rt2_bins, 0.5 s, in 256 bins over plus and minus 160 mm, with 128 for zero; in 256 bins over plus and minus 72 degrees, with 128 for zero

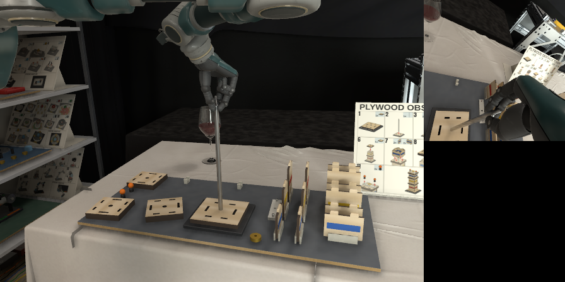R 469 -290 331, -1 2 -100, 89 -46 -2, 2, tips 15 37 124, 24 56 125, 6 53 124, -10 43 56, -22 42 51. Base. Camera -344 -565 498, 90 32 -29, 32 -95 -5

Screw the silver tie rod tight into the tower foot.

0 128 128 128 128 128 86 255 128 128 128 128 128 128 128 128 128 128 128 128 128 128 128 128 128 128
